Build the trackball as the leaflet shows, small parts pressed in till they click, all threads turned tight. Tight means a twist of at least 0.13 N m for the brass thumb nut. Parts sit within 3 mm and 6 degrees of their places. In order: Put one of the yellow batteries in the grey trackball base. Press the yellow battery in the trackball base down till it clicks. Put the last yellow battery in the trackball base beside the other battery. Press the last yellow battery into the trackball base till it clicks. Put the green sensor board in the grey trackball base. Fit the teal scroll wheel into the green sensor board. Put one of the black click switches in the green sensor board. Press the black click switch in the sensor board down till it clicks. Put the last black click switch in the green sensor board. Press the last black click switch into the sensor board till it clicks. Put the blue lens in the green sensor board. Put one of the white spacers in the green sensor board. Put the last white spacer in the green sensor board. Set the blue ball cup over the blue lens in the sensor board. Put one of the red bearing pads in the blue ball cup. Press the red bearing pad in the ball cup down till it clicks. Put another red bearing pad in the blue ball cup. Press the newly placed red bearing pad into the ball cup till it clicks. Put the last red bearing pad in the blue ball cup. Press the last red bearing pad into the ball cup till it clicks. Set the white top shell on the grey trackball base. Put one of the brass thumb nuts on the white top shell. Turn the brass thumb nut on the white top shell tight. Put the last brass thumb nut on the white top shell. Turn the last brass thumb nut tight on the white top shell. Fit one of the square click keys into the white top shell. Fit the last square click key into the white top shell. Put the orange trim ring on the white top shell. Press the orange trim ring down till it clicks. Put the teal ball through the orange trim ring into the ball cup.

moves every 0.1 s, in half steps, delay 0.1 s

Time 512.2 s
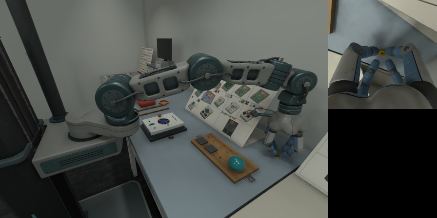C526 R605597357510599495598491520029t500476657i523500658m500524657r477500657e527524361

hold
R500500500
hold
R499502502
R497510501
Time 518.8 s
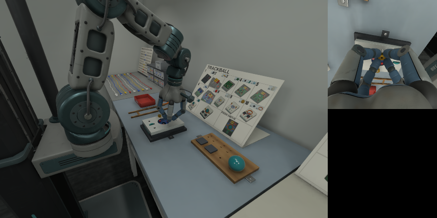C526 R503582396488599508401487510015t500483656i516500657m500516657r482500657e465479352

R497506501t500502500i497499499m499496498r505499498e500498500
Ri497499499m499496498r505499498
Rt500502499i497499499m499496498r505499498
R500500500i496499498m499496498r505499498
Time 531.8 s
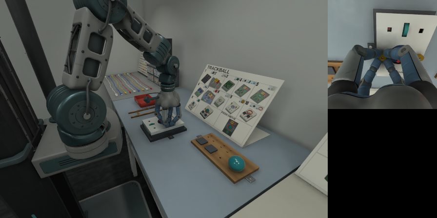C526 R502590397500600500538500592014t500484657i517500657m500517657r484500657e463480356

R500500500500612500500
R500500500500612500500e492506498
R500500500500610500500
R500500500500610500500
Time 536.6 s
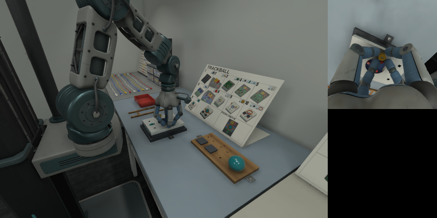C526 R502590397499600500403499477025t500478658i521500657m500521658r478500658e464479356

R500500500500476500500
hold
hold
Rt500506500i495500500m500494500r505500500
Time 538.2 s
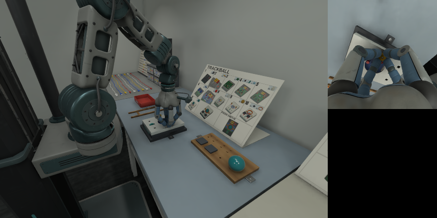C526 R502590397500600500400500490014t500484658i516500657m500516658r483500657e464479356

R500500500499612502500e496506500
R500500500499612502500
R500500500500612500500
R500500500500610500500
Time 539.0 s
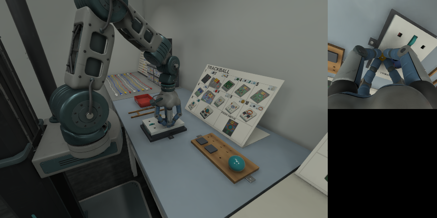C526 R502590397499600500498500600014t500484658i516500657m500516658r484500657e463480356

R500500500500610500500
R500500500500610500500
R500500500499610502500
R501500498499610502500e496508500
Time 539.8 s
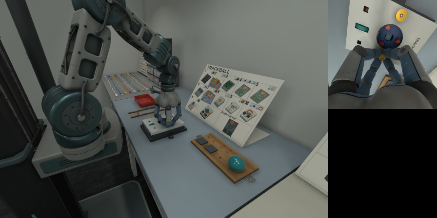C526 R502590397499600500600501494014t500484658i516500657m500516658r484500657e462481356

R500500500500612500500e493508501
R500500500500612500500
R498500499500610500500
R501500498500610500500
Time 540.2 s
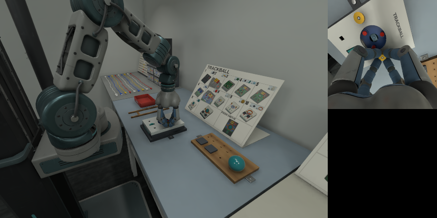C526 R502590397500600500563500422014t500484658i516500657m500516658r484500657e461482356

R501500498499610502500e493508501
R500500500499612502500
R500500500498612499500
R500500500498602499500
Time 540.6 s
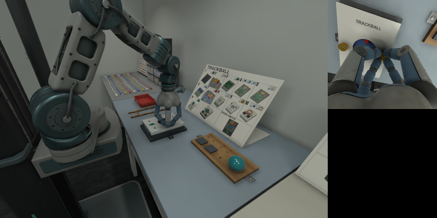C526 R502590397499600500486500401014t500484658i516500657m500516658r483500657e460484356

R500500500500564500500
R500500500500524500500
hold
hold
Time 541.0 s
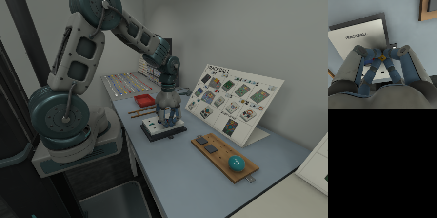C526 R502590397499600500449499414014t500484658i516500657m500516658r483500657e459484356

R500498500t500504498i494500497m500494497r505500498
R500496500500492500500t500501499i498500499m500498499r502500499
R500498500500454500500t500499500i501500500m500501500r499500500
R501498498502414501500t500497500i503500500m500503500r497500500e500498496
R501498498502394501500t500496500i504500500m500504500r496500500
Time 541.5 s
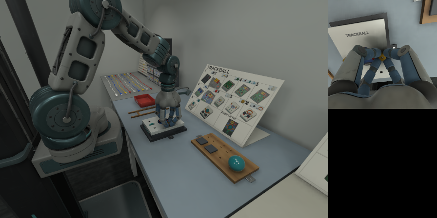C526 R502590397499600500462499408016t500483658i517500658m500517658r482500658e459484356

R500498500500390500500
R499500502500388500500t500498500m500503500r499500500
R500500500500388500500
R500500500500390500500e500498500
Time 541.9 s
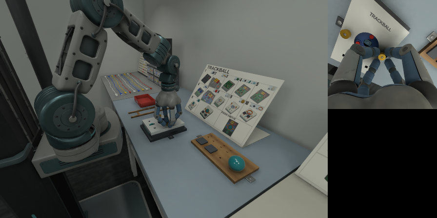C526 R502589397499600500540500408024t500479658i521500658m500521658r479500658e460483356

R500500500502390501500r499500500
R500500500502388501500
R502500501501388498500
R500500500500390500500
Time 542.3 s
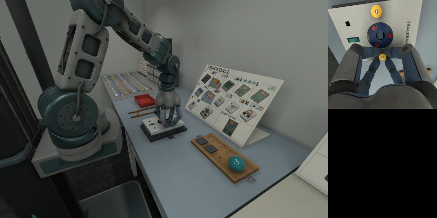C526 R502589397499600500595501467025t500478658i521500658m500522658r478500658e461482356

R498500499500390500500
R500500500500390500500e500500500
R500500500500390500500
R500500500500390500500
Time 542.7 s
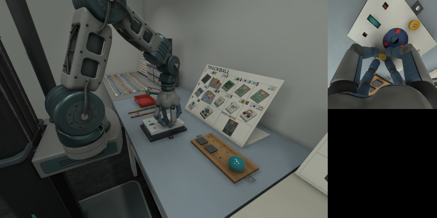C526 R502590397499600500588500547025t500478658i521500658m500522658r478500658e462481356

R500502500500388500500
R500500500500388500500
R500500500500390500500
R500500500500390500500
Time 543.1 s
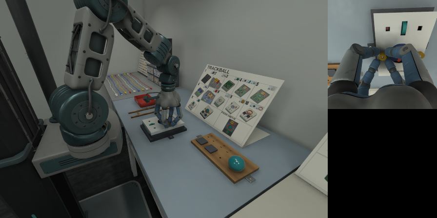C526 R502590397499600500525500597025t500478658i521500658m500522658r478500658e463480356

R499500502500390500500e497502501
R499498502501390498500
R500500500501390498500
R500500500500388500500
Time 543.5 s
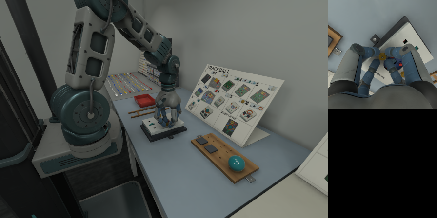C526 R502589397499600500446500584025t500478658i521500658m500522658r478500658e463480356

R500500500500388500500
R500500500500390500500
R502500501500390500500
R500500500500390500500
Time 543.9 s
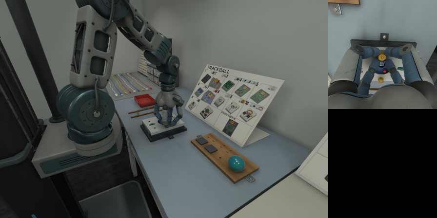C526 R502590397499600500402499517025t500478658i521500658m500522658r478500658e464479356

R498500499501396498500e495500497
R500500500501434498500
R500500500500476500500
hold
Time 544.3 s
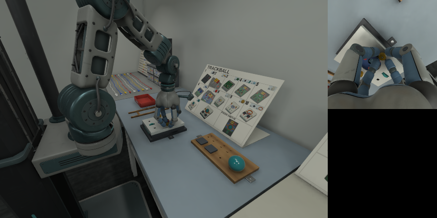C526 R502590397500600500413500451025t500478658i521500658m500522658r478500658e464479356

hold
Rt500506500i495500500m500494500r505500500
hold
Rt500506500i494500500m500494500r505500500
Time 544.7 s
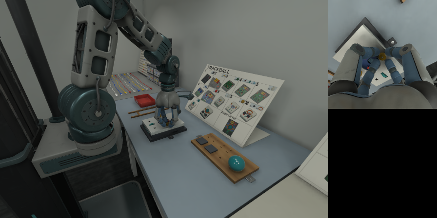C526 R502590397500600500414499449023t500480658i521500658m500521658r479500658e464479356

Rt500501500i494500500r505500500
Rt500503498i496500498m500495497r503500498
Rt500506497i492500496m500491495r508500496
Rt500507497i492500495m500491495r508500495
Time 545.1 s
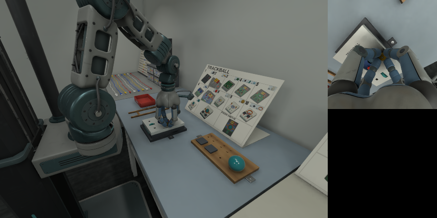C526 R502590397500600500414500449016t500483658i517500658m500517658r482500658e464479356

hold
R500502500500508500500
R500502500500546500500r507500497
R500500500500586500500
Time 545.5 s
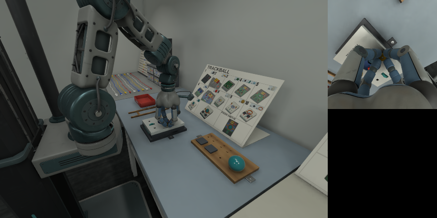C526 R502590397500600500411500455014t500484658i516500657m500517658r483500657e464479356

R500500500500606500500
R500500500500612500500
R500500500499612502500e496508500
R500500500499610502500
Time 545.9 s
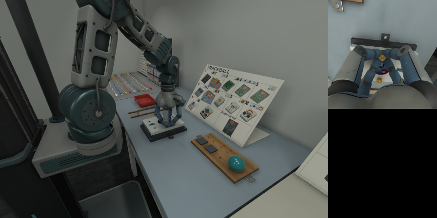C526 R502590397500600500405500531014t500484658i516500657m500517658r483500657e464479356

R500500500500610500500
R500500500500612500500
R500500500500612500500
R502500501500610500500
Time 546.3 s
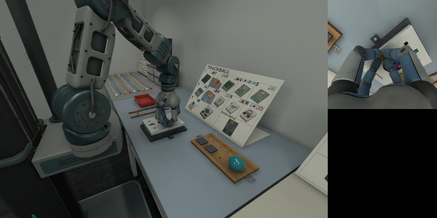C526 R502590397500600500458500591014t500484658i516500657m500517658r483500657e463479356

R502500501499610502500e496508500
R502500501499612502500
R500500500500612500500
R500500500500610500500
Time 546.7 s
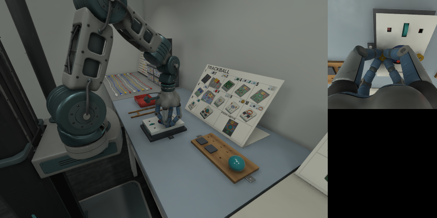C526 R502590397499600500539500592014t500484658i516500657m500517658r483500657e463481356

R500500500500610500500
R500500500499610502500
R501500498499612502500e494508499
R501500498500612500500
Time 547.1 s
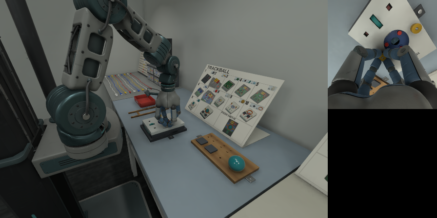C526 R502590397499600500594501535014t500484658i516500657m500517657r483500657e463481356

R500500500500610500500
R501500498500610500500
R501500498500612500500
R501500498500612500500e494506499
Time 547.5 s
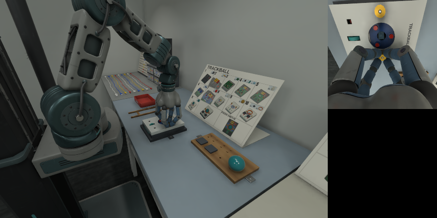C526 R502590397499600500589501454014t500484658i516500657m500517657r484500657e461482356

R501500498500610500500
R501500498498610499500
R501500498497612501500
R501500498500612500500e491508500
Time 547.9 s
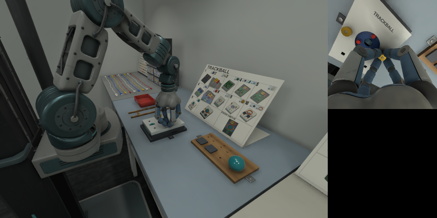C526 R502590397499600500527500404014t500484658i516500657m500517657r483500657e461483356

R499500497500610500500
R498498499500604500500
R500500500500566500500
hold
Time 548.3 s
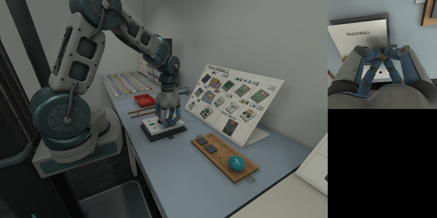C526 R502590397499600500453500412014t500484658i516500657m500517657r483500657e459484356

hold
hold
R500498500t500503498i496500498m500496498r503500498
R501496498500492500500t500499500i501500500m500499500r501500500
R501496498500454500500t500498500i502500500m500502500r498500500
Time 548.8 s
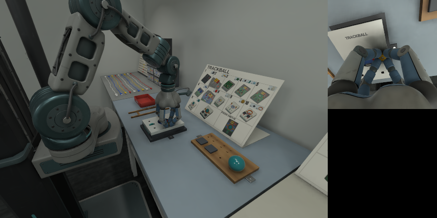C526 R502590397500600500449500414014t500484658i516500657m500517657r483500657e459484356

R500498500500414500500t500496500i504500500m500504500r496500500
R500500500500394500500t500496500i504500500m500504500r496500500e502498501
R500500500500390500500m500503500r497500500
R498500499500388500500t500498500r499500500
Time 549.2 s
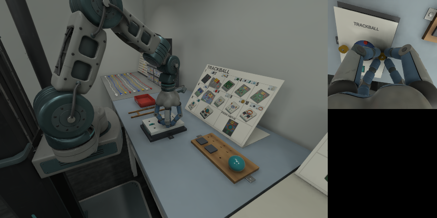C526 R503590397499600500500500400022t500480658i520500657m500520658r479500658e460483356

R502500501500388500500
R502500501500390500500
R500500500500390500500e500498500
R500500500500390500500
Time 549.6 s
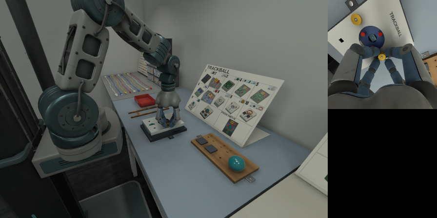C526 R502590397500600500573500432025t500478658i521500657m500522658r478500658e461482356

R498500499502390501500
R500500500502388501500
R500500500500388500500
R499500502500390500500
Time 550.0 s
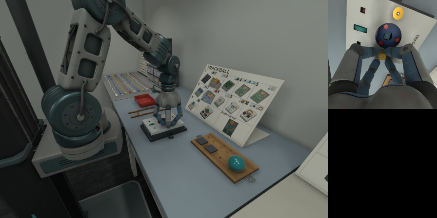C526 R502590397499600500600501508025t500478658i521500657m500522658r478500658e462481356

R500500500500390500500e500502500
R502500501500390500500
R500500500501390498500
R499500502500388500500
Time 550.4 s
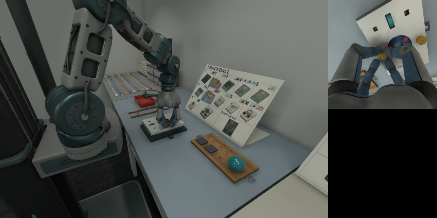C526 R502590396499600500562500578025t500478658i521500657m500522658r478500658e462481356

R500500500500390500500
R500500500500390500500
R500500500500390500500
R500500500500388500500
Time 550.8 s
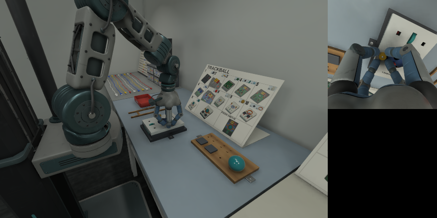C526 R502590397499600500484500599025t500478658i521500657m500522658r478500658e464480356

R500500500500388500500e497502501
R500500500501390498500
R498500499501390498500
R500500500500390500500
